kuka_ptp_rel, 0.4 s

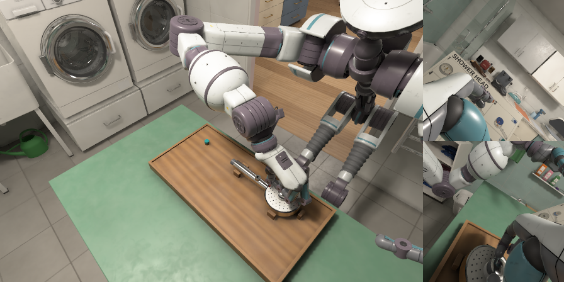R joints 140 40 -100 117 105 -46 -10, 615 52 76, 1 4 -100, 13 99 4, 17, tips 24 32 132, 26 84 135, 9 55 79. L joints 65 32 14 122 56 -70 76, 759 309 276, 49 -85 -19, -87 -49 -7, 119, tips 21 13 152, 30 -130 154, 6 -130 154. Torso joints 284. Camera 1011 208 701, -46 -52 -71, -72 69 -5

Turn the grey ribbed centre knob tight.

R: PTP_REL {A1 -9.42, A2 -6.36, A3 9.08, A4 -12.30, A5 17.10, A6 -20.73, A7 -40.77}
R: GRIP(16.7)
L: PTP_REL {A1 -1.16, A2 -0.42, A3 0.05, A4 -0.21, A5 -0.14, A6 0.63, A7 -0.72}
SET_torso({t1 8.0})
